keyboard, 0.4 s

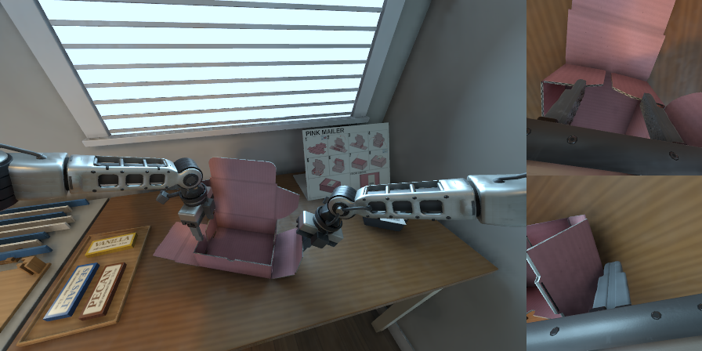R 117 486 299, -32 94 5, 93 33 -15, 0. L -185 458 353, 1 100 2, 16 -2 99, 72. Base. Camera 546, 0 59 81, 100 0 0

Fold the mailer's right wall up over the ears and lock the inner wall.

R> a22 r19 w1 i1 j6 L> r1 s1
